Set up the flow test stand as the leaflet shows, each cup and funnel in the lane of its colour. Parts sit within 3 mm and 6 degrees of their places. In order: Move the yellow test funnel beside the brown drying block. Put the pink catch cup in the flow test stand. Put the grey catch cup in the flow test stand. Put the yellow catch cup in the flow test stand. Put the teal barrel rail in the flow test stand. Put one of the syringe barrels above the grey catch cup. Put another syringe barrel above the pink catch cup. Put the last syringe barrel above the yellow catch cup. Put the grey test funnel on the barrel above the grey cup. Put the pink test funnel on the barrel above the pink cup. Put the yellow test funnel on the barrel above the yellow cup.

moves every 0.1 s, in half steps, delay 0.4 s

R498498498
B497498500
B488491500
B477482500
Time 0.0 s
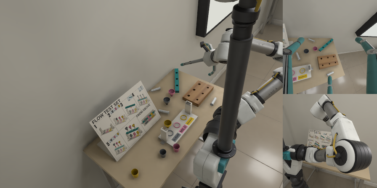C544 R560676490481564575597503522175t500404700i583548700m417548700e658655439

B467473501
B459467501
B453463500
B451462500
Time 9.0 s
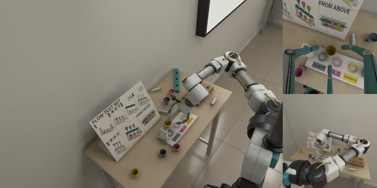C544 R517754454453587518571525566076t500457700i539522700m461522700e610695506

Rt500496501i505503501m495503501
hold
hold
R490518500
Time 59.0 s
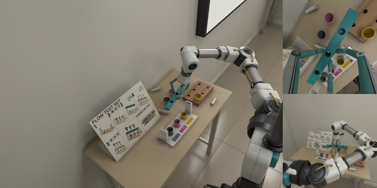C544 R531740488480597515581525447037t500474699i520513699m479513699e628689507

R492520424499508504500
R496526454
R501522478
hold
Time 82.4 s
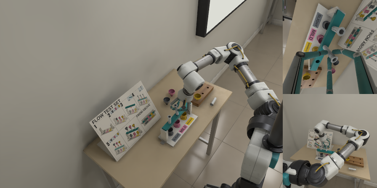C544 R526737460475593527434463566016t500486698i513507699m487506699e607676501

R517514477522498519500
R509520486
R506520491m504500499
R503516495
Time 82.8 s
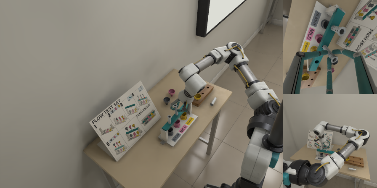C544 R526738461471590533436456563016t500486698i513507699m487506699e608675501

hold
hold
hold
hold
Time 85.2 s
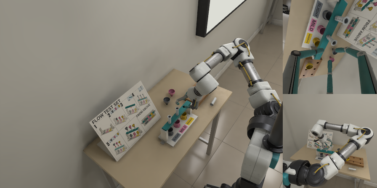C544 R538730465471586543440449562042t500473700i524513700m476514700e616671501

R612568574508530465500e561510501
R612568574510530465500e556526506
R609568572509526469500e557544509
R601568570508524473500
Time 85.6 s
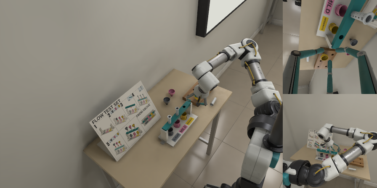C544 R558740478494588546442459570042t500473700i524513700m476514700e629674504

R589562559507518477500
R573556547508514483500
R550550532507508487500
R531542519504506493500
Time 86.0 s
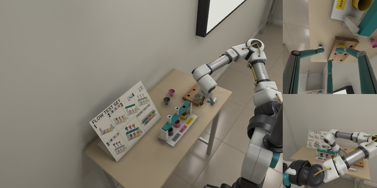C544 R578752491518585549447467578042t500473700i524513700m476514700e638676504

R514528509
hold
hold
hold
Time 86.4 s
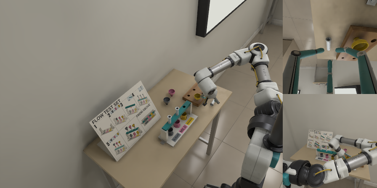C544 R592762501532581550451469581042t500473700i524513700m476514700e645684505

hold
hold
hold
R499496496
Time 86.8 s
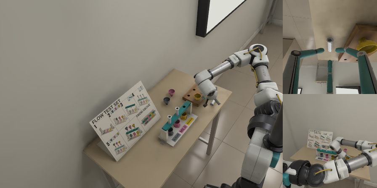C544 R594765502534580550451470582042t500473700i524513700m476514700e645686506

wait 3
R502522502t500503500i498499500m502499500
R505544507502500498500t500505499i494497499m506497499
R506558508t500502500i498499500m502499500
R506554508
R505542503
R504530501e508510502
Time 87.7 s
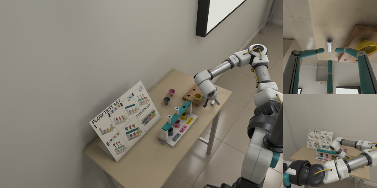C544 R594767502534580550451470582039t500474700i523513700m477513700e645686506

Re506502499
hold
R500500498
Ri501500500
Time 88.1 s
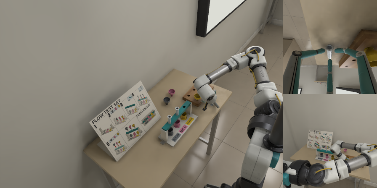C544 R595776504535579550451470582036t500475700i521512700m479512700e644689506

Rt500498500
hold
Rt500505500i495497500m505497500
Rt500510501i491494500m510494500
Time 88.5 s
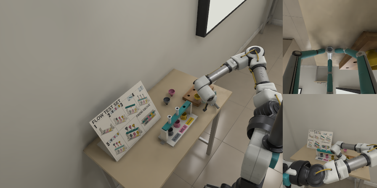C544 R595777504534579550451470582036t500476699i521512699m479512700e644689506

Rt500511501i491494500
Rt500503499i495497498m505497498
Rt500501498i497498498m505497497
Rm505497498
R501496496m503498499
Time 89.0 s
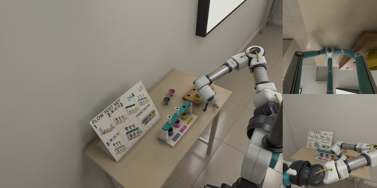C544 R595777504534579550451470582021t500483700i514508699m484509700e644689506

R499490496
R498486498
R500480498
R500468498t500502499i497498499m502499500
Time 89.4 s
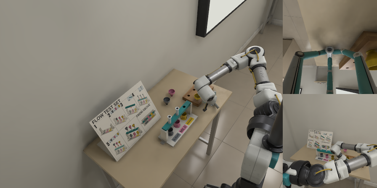C544 R595777504534579550451469582019t500484699i513507699m486508699e644689506

R501450496i497497499
R501428496500500502500t500502500i498497500m503499500
R500408498499502506500
R492396492499508514500m502499499
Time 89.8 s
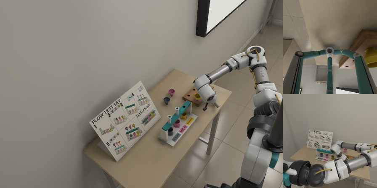C544 R595775504534579550451469582018t500484699i513508698m488507698e644689506

R471392481496518528500t500504500i497497499m502498500
R444396467492530543500t500504499e523472489
R416402454489542559500
R398410444482552572500
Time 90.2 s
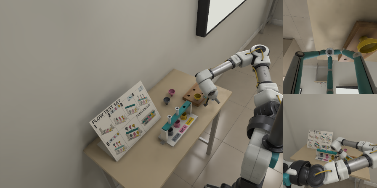C544 R595764504533580550452469582016t500484699i513507699m490506698e648687505

R387420438474560578500
R381428434468564581500i497496499m502498499
R378434434462568580500e519504498
R378440434457566574500e515502497
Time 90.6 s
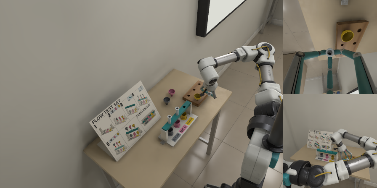C544 R584748499519589541475464590015t500485699i513507699m491506699e652682503

R379444436455560566500
R388456440459550554500
R401470447466540542500
R425490459475528531500
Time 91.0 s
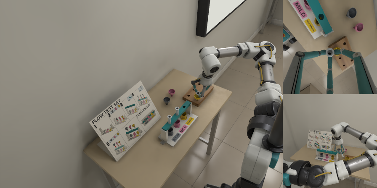C544 R563737487489597523523480595015t500485699i513507699m491506699e652680503

R453510473481518520500
R477518485489510514500
hold
R499506496497502503500
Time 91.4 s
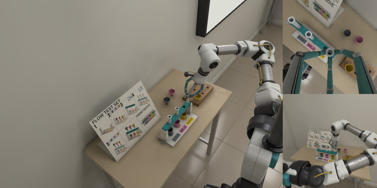C544 R544730477465593508551511585015t500485699i513507699m491506699e650679503

hold
R501500496
hold
hold
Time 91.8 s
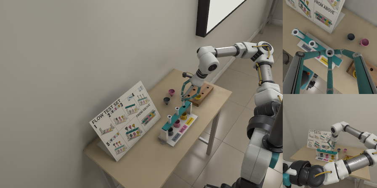C544 R539733475459591505555521581015t500485699i513507699m491506699e649681504

hold
R496496499502498484500
R492496500505498470500
R490504498505498470500
R493514496
R501518494
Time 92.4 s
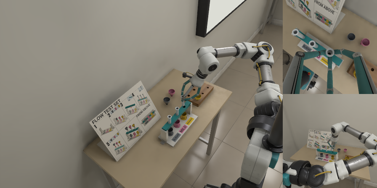C544 R539733475459591504555521581015t500485699i513507699m491506699e650681504

R507518497e508504500
R507514497
R502510498
R497506497
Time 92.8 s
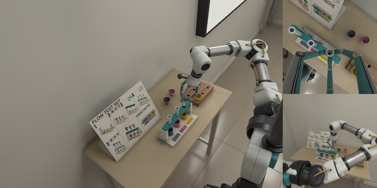C544 R538734475471596505556512582015t500485699i513507699m491506699e640676504

R495504497501500504500
R505504495504500517500
R518506494506500530500
R526510492507500534500
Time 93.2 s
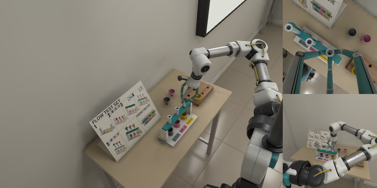C544 R539737475472596506556512582015t500485699i513507699m491506699e641676504

R524514493506500528500
R514518493504498517500
R505520495
R503514495
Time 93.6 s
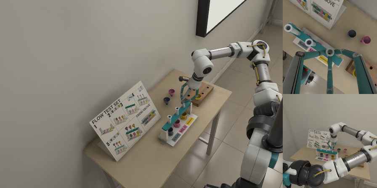C544 R539738475465593507555514582015t500484699i513507699m491506699e646679504

R501508496
hold
hold
hold
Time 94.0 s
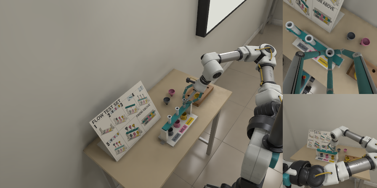C544 R541741475454588509553519583015t500485699i513507699m491506699e655685503

Rt500502500m501499499
R501500496t500501500i499499500
R501498496t500499500i501500500m499500500
Ri501501500m498501501
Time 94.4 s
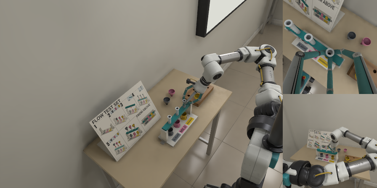C544 R541742475453588509553519583015t500485699i513507699m491506699e655686503

R501494496t500498500i502501500
R501492496t500498500i502501500m497502500
R503490497t500494500i505503500m493504500
R505490497t500489500i509506500m488507500
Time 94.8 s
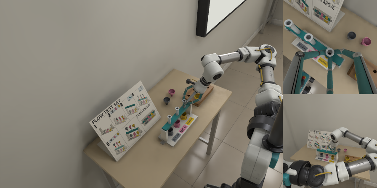C544 R541742475453588509553519583016t500483699i514507700m491506698e655686503

R513484495t500485500i513508500m484509501
R522476493t500487500i513507500m486508501
R535452491500502500500
R536436496500504500500m496502500
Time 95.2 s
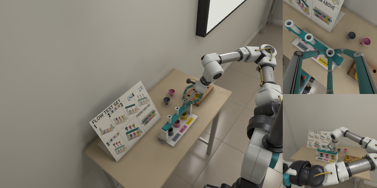C544 R542741475453588509553519583027t500478699i518510700m485509699e655686503

R505446524498510502500i501501500
R465472556498518502500e489488502
R432512585498528502500e463486508
R417540598498534502500e452488512
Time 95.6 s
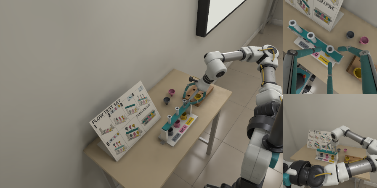C544 R545737474453588509553519583060t500463699i532518700m469518700e658686503

R416558602499538504500e446494512
R418566600499538506500e444500512
R424574592500536508500e444508512
R433578577500532508500e448512511
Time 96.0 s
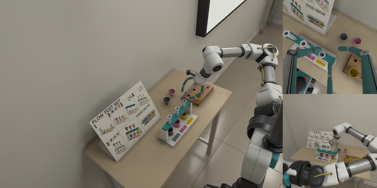C544 R540733484454588513561521576061t500463699i532518700m468518700e657684503

R451582553501526506500e461514510
R469580530501520506500
R480566514
R486550507
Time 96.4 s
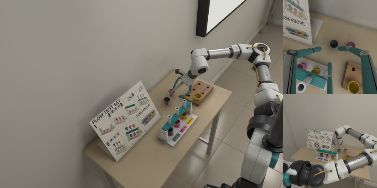C544 R527745500455587521575524562061t500463699i532518700m468518700e647683505

R491528504
hold
hold
hold
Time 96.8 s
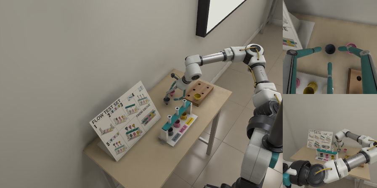C544 R521757507456586525581526553061t500463699i532518700m468518700e640685506

R499498496
hold
R494508499
R484528507
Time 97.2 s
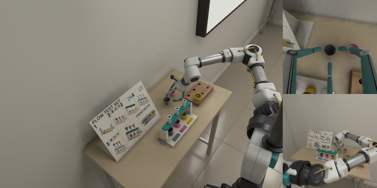C544 R520760507455586526581526553061t500463699i532518700m468518700e639686506

R477542511
R475548513
R477540509
R484530507
R489518504
